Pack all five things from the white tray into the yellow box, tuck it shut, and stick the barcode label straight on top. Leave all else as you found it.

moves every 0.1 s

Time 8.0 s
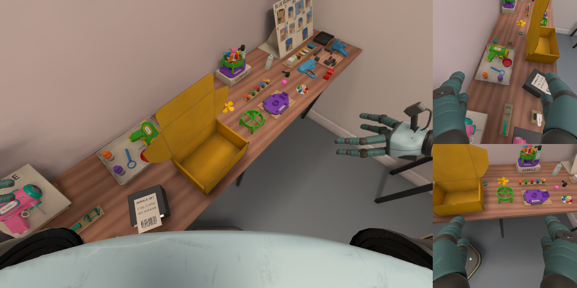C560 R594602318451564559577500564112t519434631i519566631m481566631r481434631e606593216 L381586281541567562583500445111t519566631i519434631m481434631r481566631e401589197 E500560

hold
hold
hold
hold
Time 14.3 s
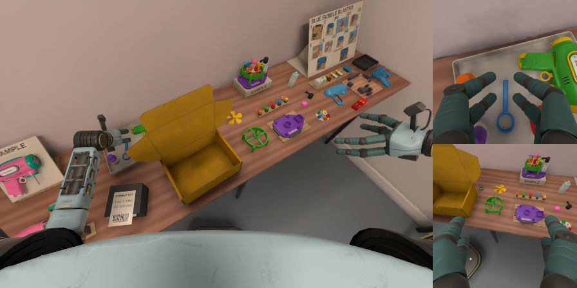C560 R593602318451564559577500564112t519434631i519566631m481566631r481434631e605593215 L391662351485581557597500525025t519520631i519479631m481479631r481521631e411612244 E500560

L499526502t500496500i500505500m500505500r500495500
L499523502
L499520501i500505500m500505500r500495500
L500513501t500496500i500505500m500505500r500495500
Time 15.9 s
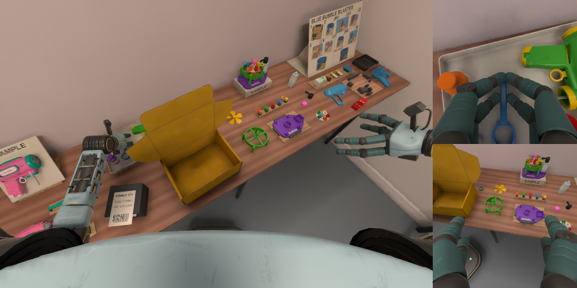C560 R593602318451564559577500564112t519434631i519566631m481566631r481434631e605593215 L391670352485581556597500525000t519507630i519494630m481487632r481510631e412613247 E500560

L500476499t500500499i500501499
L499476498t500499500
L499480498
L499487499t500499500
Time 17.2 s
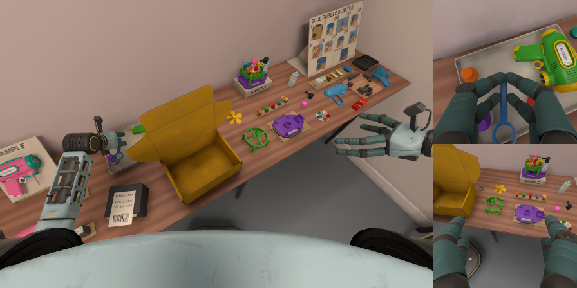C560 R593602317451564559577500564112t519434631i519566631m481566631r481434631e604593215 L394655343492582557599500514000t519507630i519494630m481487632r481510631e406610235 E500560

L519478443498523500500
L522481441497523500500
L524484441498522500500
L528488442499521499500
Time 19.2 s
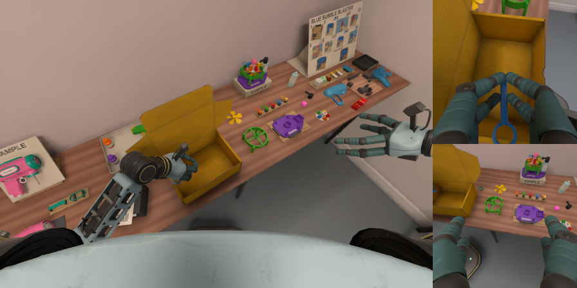C560 R593602318451564559577500564112t519434631i519566631m481566631r481434631e604593215 L476647313545582536563500422000t519507630i519494630m481487632r481510631e413613227 E500560

L531547516501508499500
L522547510501506499500
L515542506501505499500
L508534503
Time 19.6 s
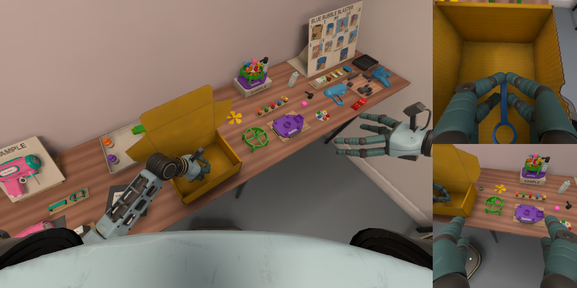C560 R593602318451564559577500564112t519434631i519566631m481566631r481434631e604593215 L485663317549581532556500417000t519507630i519494630m481487632r481510631e419615234 E500560

L504526502
L501518500
L500511499
L500506499t500502500i500499500m500505498r500497498
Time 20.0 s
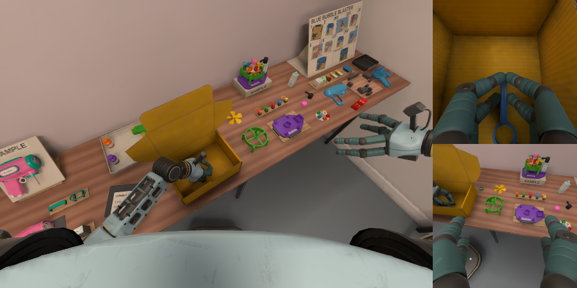C560 R593602318451564559577500564112t519434631i519566631m481566631r481434631e604593215 L487670318549581532555500416000t519507630i519494630m481487632r481510631e420616235 E500560

Lt500507501i500493501m500499499r500503499
Lt500510501i500489501m500496500r500507500
Li500489501m500495500r500507500
Lt500505500r500506500
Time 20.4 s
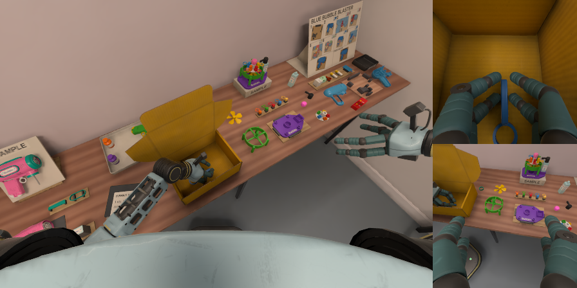C560 R593602318451564559577500564112t519434631i519566631m481566631r481434631e604593215 L487671318549581532555500416014t519516631i519486631m481484631r481515631e421616235 E500560

Lm500497500r500503500
hold
hold
hold
L497491499
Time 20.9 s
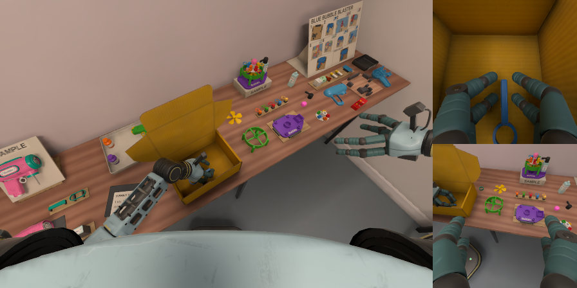C560 R593602318451564559577500564112t519434631i519566631m481566631r481434631e604593215 L487671318549581532555500416020t519518631i519482631m481482631r481518631e421616235 E500560

L494481497
L487469494
L480461489500500499500t500501500i500499500m500499500r500501500
L471455484501499498500
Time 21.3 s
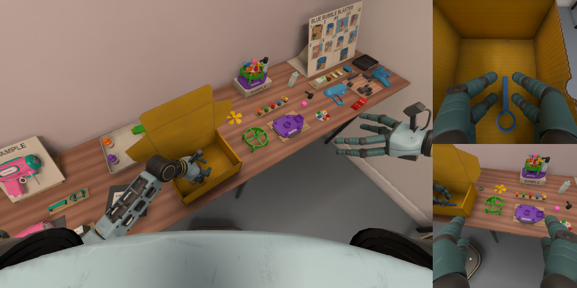C560 R593602318450564559577500564112t519434631i519566631m481566631r481434631e604593215 L483662316549581533555500417020t519518631i519482631m481482631r481518631e416615232 E500560

L463455480
L456458476501498498500
L452463473501497498500
L448471470501495498500
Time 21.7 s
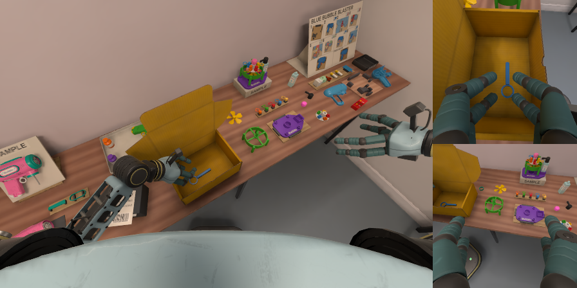C560 R593602318450564559577500564112t519434631i519566631m481566631r481434631e604593215 L469647308550579535557500418021t519519631i519481631m481481631r481519631e404607222 E500560

L446478469501493499500
L444486470501491499500
L441494473501489500500
L438501480501486500500
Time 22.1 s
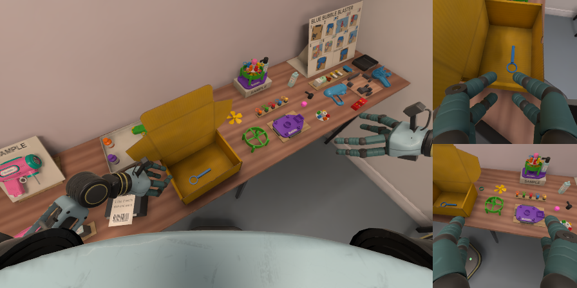C560 R593602318450564559577500564112t519434631i519566631m481566631r481434631e604593215 L450641298548578541565499424021t519519631i519481631m481481631r481519631e394591205 E500560

L435507489501483500500e514477461
L435510501501481500500e530501471
L436511511501480500500e533517485
L441510523501480499500e522523502
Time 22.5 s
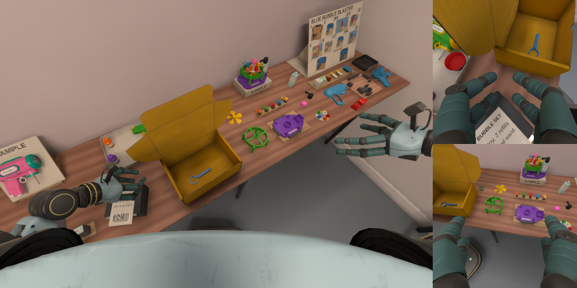C560 R593602318451564559577500564112t519434631i519566631m481566631r481434631e604593216 L427643298539577551580500439022t519519631i519481631m481481631r481519631e401587195 E500560

L446509534503480499500
L453507545504480499500
L460506552505479498500
L472506557507479498500
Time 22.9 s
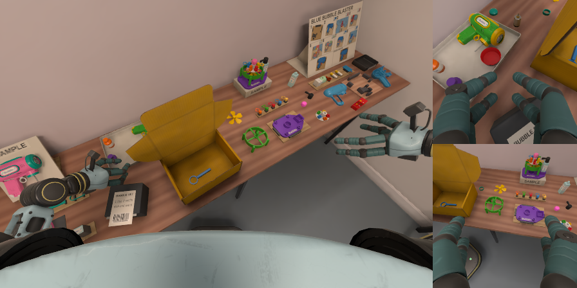C560 R593602318451564559577500564112t519434631i519566631m481566631r481434631e605593215 L410646312528574562592499460022t519519631i519481631m481481631r481519631e403596203 E500560

L482507560508478498500
L493509560508478499500
L501511556508479499500
L505513544506484500500
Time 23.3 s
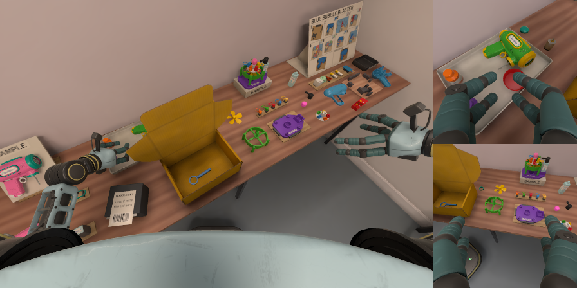C560 R593602318451564559577500564112t519434631i519566631m481566631r481434631e605593215 L405649333512567573599499484022t519519631i519481631m481481631r481519631e410609217 E500560

L506514531504490500500
L504510516502495500500
L501505506
L500502501501499500500
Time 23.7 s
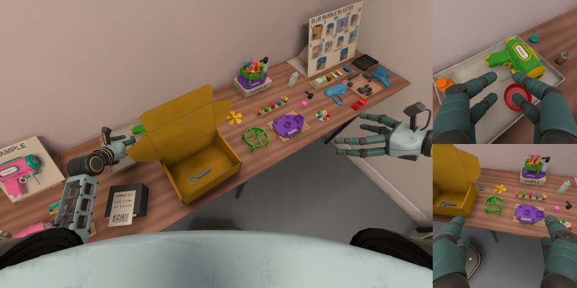C560 R593602318451564559577500564112t519434631i519566631m481566631r481434631e604593215 L407653341506565576600500493022t519519631i519481631m481481631r481519631e416613223 E500560

hold
hold
L499507501
L499515502
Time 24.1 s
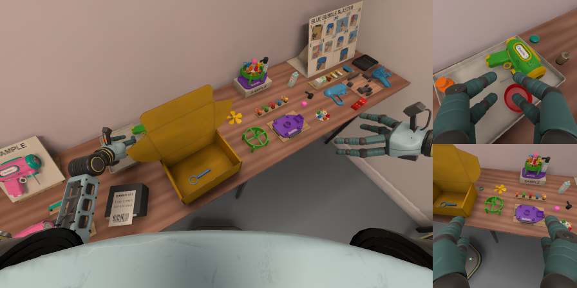C560 R593602318451564559577500564112t519434631i519566631m481566631r481434631e604593215 L407654341505564576600500493022t519519631i519481631m481481631r481519631e417613224 E500560

L500523503
L500527504
L500527504
L500525504t500495500i500506500m500506500r500495500
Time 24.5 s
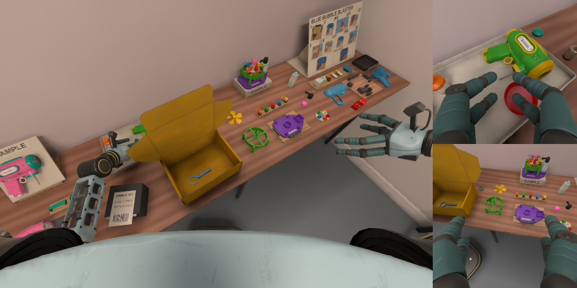C560 R593602318451564559577500564112t519434631i519566631m481566631r481434631e604593215 L407662343505564576600500493022t519519631i519481631m481481631r481519631e417614226 E500560

L500522503
L500519503r500495500
L500512501t500495500i500506500m500506500r500495500
L499505500t500495500i500506500m500506500r500495500
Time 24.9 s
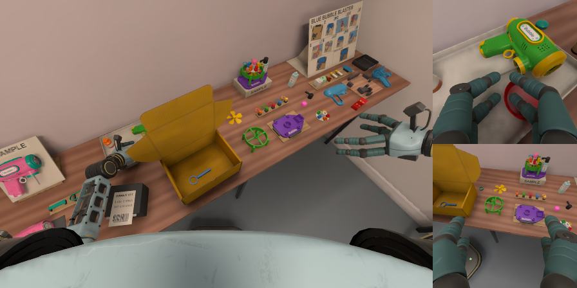C560 R593602318451564559577500564112t519434631i519566631m481566631r481434631e604593215 L407669344505564576600500493010t519513631i519487631m481487631r481514631e417615229 E500560

Lm500506500r500495500
Lt500495500i500506500m500506500r500495500
Lt500495500i500506500m500506500r500495500
Lt500495500m500502500r500499500
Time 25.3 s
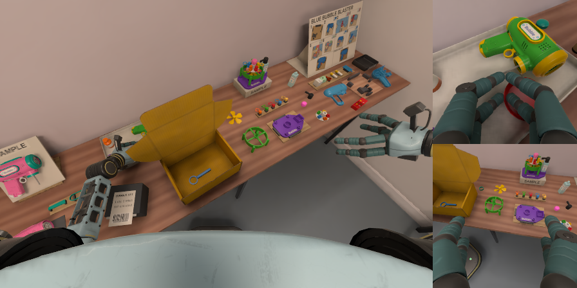C560 R593602318451564559577500564112t519434631i519566631m481566631r481434631e604593215 L407670344505564576600500493000t519508631i519493631m481492632r481510632e417615229 E500560

Lt500499499i500503498m500505498r500496498
Lt500498498i500505497m500506497r500494497
Lm500506497
Lt500498499i500504498
L500496499
L500490499
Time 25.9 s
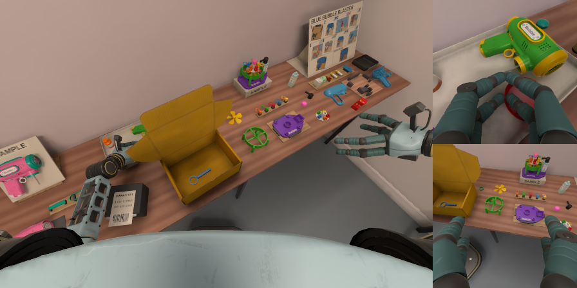C560 R593602318451564559577500564112t519434631i519566631m481566631r481434631e604593215 L407669344505564576600500493000t519507631i519494631m481493632r481509631e417615229 E500560

L499482500
L499477500
L500476500
L500480499
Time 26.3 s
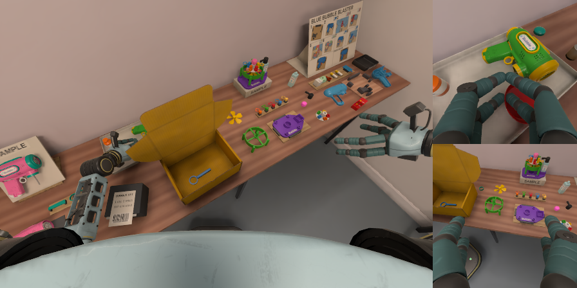C560 R593602318451564559577500564112t519434631i519566631m481566631r481434631e604593215 L407662344505564576600500493000t519507631i519494631m481493631r481509631e418614228 E500560

L500487499
hold
hold
hold
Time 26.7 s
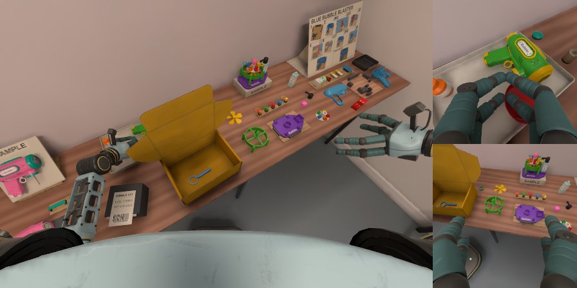C560 R593602318451564559577500564112t519434631i519566631m481566631r481434631e604593215 L407659344505564576600500493000t519507631i519494631m481493631r481509631e418614227 E500560

L499493493500502500500
L498486485499505500500
L496478470498510500500
L496474456496514501500
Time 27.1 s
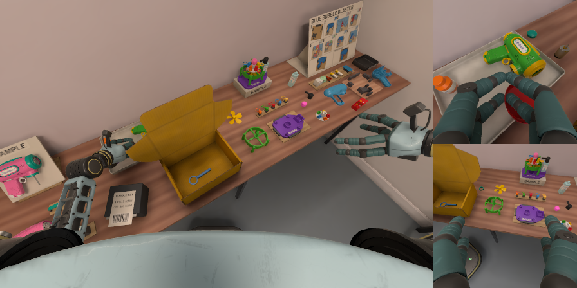C560 R593602318451564559577500564112t519434631i519566631m481566631r481434631e604593215 L406654337510566575599500486000t519507631i519494631m481493631r481509631e414612222 E500560

L499473446496517501500
L503475442497518501500
L510478441498518500500
L517481442499518500500
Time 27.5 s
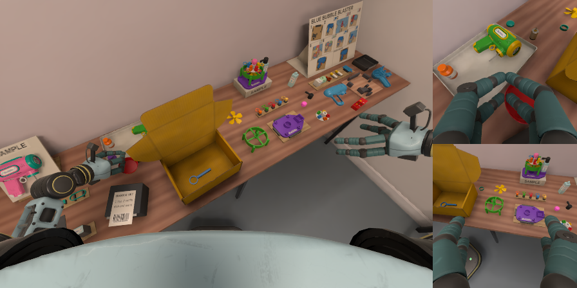C560 R593602318451564559577500564112t519434631i519566631m481566631r481434631e605593215 L408646317524569569594501466000t519507631i519494631m481493631r481509631e405600206 E500560

L525484445500517499500
L533487449501516499500e511472461
L543489459501515498500e528488469
L552490471502515498500e535500478
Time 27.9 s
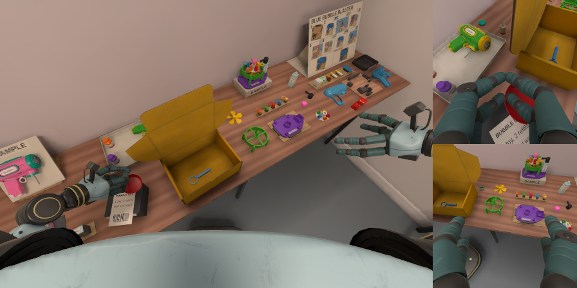C560 R593602318451564559577500564112t519434631i519566631m481566631r481434631e605593216 L421641300537568563586500449000t519507631i519494631m481493631r481509631e408590192 E500560

L558491486503514498500e527506490
L561493498503513497500e515509500
L562495509503512497500e507516511
L561497516502511497500e506524520
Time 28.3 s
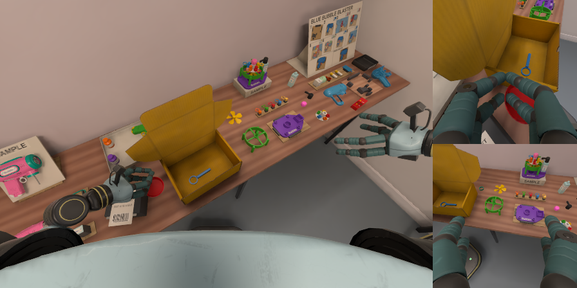C560 R593602318451564559577500564112t519434631i519566631m481566631r481434631e604593216 L443639300548565559577500437000t519507631i519494631m481493631r481509631e415593191 E500560

L560500522502509498500e507530527
L559503525502508498500e507531533
L557508528501506498500e512533537
L555512530501505499500e519532540
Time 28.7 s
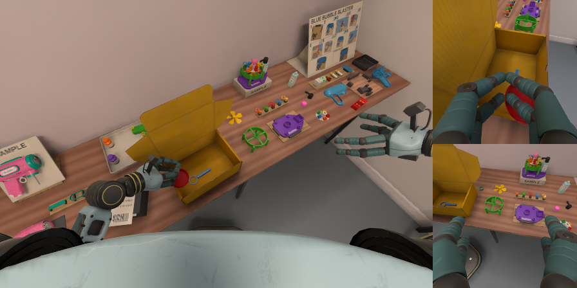C560 R593602318451564559577500564112t519434631i519566631m481566631r481434631e604593215 L463641309555563556572500430000t519507631i519494631m481493631r481509631e419604201 E500560

L553517532500504499500e527530541
L552521533500503500500
L550526533500503500500
L547529532
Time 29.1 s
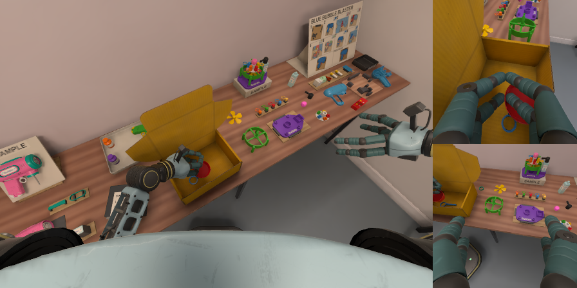C560 R593602318451564559577500564112t519434631i519566631m481566631r481434631e604593215 L481649320557563554569500428000t519507631i519494631m481493631r481509631e429614215 E500560

L543533529499501501500
L539535527
L531535521t500499499i500503498
L523532516500500501500
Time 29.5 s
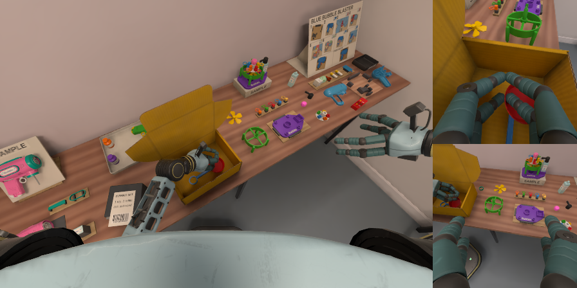C560 R593602318451564559577500564112t519434631i519566631m481566631r481434631e604593215 L494661329556564553569500427000t519508630i519494631m481493631r481509631e438617227 E500560

L515526510
L509521506t500498500
L504515503
L501511501r500495498
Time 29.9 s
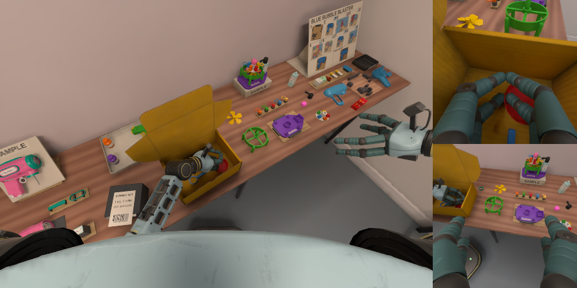C560 R593602318451564559577500564112t519434631i519566631m481566631r481434631e604593215 L498668332556564553568500427000t519507631i519494630m481493631r481509631e441618232 E500560

L500507500t500500499i500500499m500502498r500498498
Lt500505500i500495500m500496499r500503499
Lt500508500i500491501m500492500r500506500
Lm500492500r500506501
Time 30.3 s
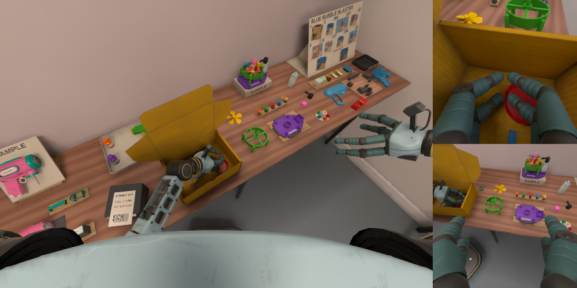C560 R593602318451564559577500564112t519434631i519566631m481566631r481434631e604593215 L498670332556564553569500427007t519513631i519489631m481489631r481512630e441618233 E500560

L499500499r500505501
hold
Lr500501500
L499498499i500499500
L497491497499501500500
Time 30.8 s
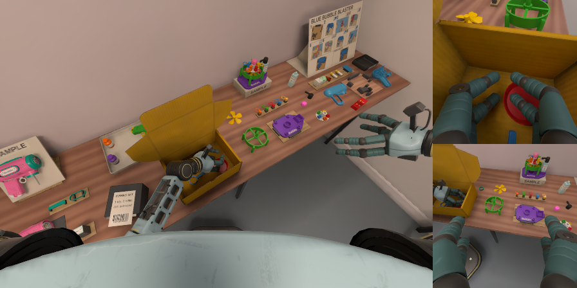C560 R593602318451564559577500564112t519434631i519566631m481566631r481434631e604593215 L498670332556564553569500427014t519515631i519485631m481484631r481515631e441618232 E500560

L494483494499502501500
L485473487498505502500
L476466479498508503500
L467463470497511504500
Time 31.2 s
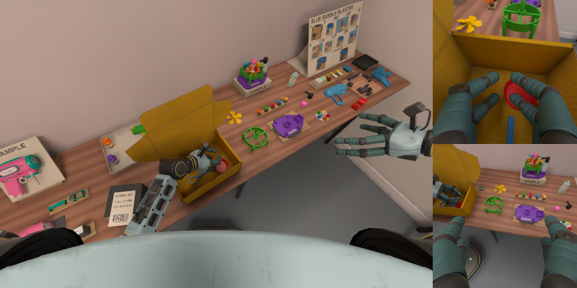C560 R593602318450564559577500564112t519434631i519566631m481566631r481434631e604593215 L493662328557566548565500424014t519515631i519485631m481484631r481515631e437618229 E500560

L461464465497513505500
L457468461496514506500
L455471460496515506500t500506500i500494500m500494500r500506500
L453475460497515507500t500518500i500482500m500482500r500518500
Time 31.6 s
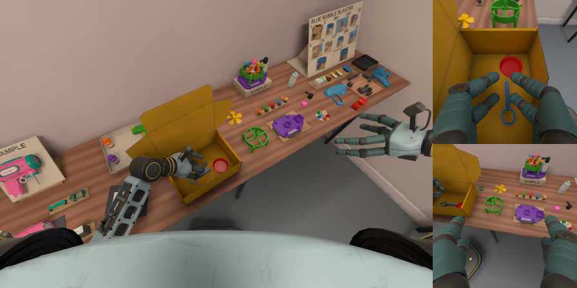C560 R593602318450564559577500564112t519434631i519566631m481566631r481434631e604593215 L479650315559572537552501415016t519516631i519484631m481484631r481516631e422615222 E500560

L452478460497516507500t500529500i500471500m500471500r500529500
L450482461498516507500t500536500i500463500m500463500r500537500
L448485461498516508500t500528500i500468499m500468499r500532499e459471479
L445489463499516508500t500519500r500522499e464468477
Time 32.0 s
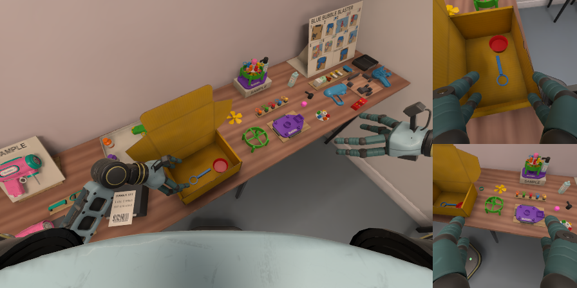C560 R593602318450564559577500564112t519434631i519566631m481566631r481434631e604593215 L462643301557578524535503407086t519552632i519450632m481450632r481550632e406606215 E500560

L443492466500516509500i500489499m500489499
L441496470500517509500
L439499475501517510500
L437503484502518510500
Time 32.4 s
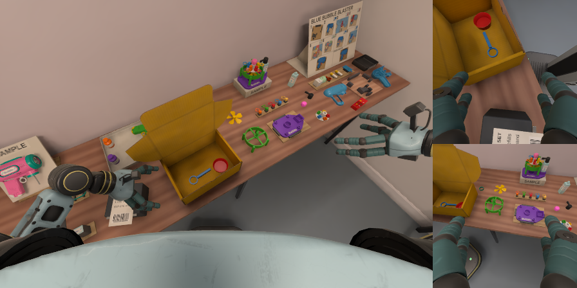C560 R593602318451564559577500564112t519434631i519566631m481566631r481434631e604593216 L442641289552584514516506401105t519561632i519439631m481439631r481561631e396594207 E500560

L436505492503519511500
L439506503503520511500
L443506513504520511500
L451506524505520511500
